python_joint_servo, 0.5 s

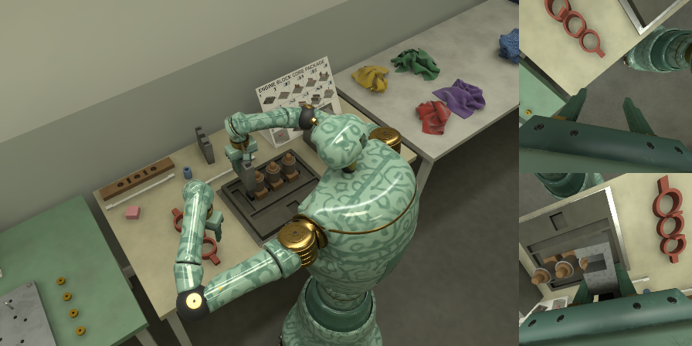R joints 87 5 -69 81 133 -140 -33, 477 11 1060, -4 -1 -100, 35 94 -2, 34. L joints 85 75 -58 129 153 -138 39, 349 329 1106, 1 0 -100, -93 -36 -1, 66. Torso joints 347. Base. Camera -267 737 2221, 44 -48 -76, -77 -64 -4
right.servo_j([1.518, 0.086, -1.204, 1.407, 2.321, -2.452, -0.571])
right.gripper.move(0.034)
left.servo_j([1.481, 1.300, -1.016, 2.253, 2.667, -2.405, 0.680])
left.gripper.move(0.066)
torso.move(0.347)
base.move(0.000, 0.000, 0.000)

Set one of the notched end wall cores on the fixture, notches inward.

right.servo_j([1.258, 0.011, -1.148, 1.335, 1.957, -2.370, -0.807])
right.gripper.move(0.022)
left.servo_j([1.477, 1.304, -1.013, 2.255, 2.663, -2.400, 0.674])
torso.move(0.348)
